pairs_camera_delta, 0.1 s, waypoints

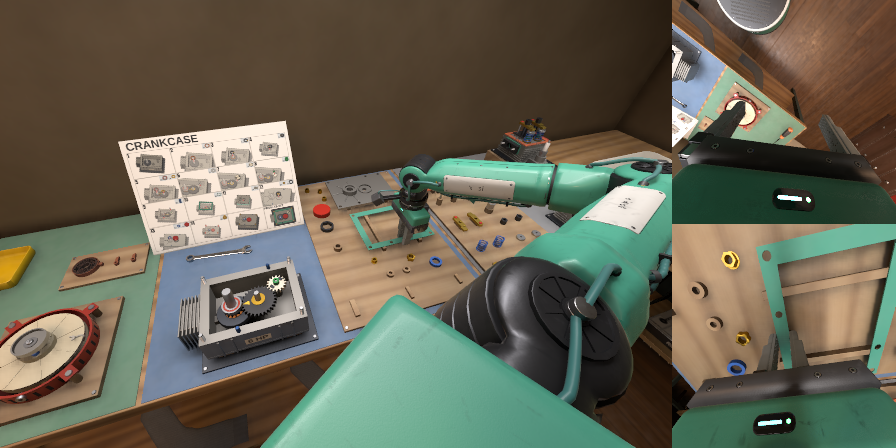R 189 37 814, -1 73 68, -30 -65 70, 17. L -518 157 78, 0 74 67, -66 51 -56, 110. Base. Head -49 42. Camera 598, 0 -74 -68

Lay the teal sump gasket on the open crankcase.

R: position x=+0 y=+0 z=-1 rotation rx=-0.1 ry=+0.0 rz=+0.0 grip=-5 | L: position x=+0 y=+0 z=+0 rotation rx=+0.1 ry=+0.0 rz=+0.0 | base forward=+0 left=+0 turn_left=+0.0 | head pan=+0.2 tilt=+0.0
